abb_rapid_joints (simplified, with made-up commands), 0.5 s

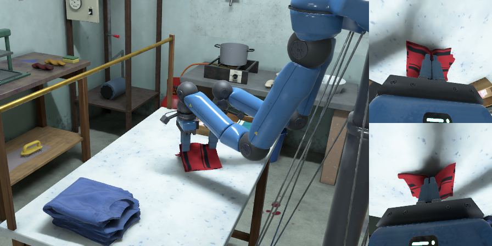R joints -30 2 115 0 -112 -9, 401 -27 65, 8 5 -100, -63 77 -1, 2. L joints -22 15 99 3 -113 -118, 485 43 67, 1 -5 -100, 63 -77 4, 6. Torso joints 670. Base. Camera -20 1340 759, 34 -86 -39, -92 -39 5
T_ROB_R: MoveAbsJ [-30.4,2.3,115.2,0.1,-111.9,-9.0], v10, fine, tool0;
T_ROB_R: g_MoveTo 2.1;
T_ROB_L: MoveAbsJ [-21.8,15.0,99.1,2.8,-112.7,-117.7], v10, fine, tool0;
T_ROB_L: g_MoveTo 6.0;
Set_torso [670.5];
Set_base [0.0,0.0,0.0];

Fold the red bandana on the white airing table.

T_ROB_R: MoveAbsJ [-31.0,2.8,116.6,-0.6,-113.0,-8.6], v30, fine, tool0;
T_ROB_R: g_MoveTo 0.0;
T_ROB_L: MoveAbsJ [-22.5,14.4,101.9,0.4,-112.9,-118.0], v30, fine, tool0;
T_ROB_L: g_MoveTo 4.6;
Set_base [0.0,0.1,0.0];
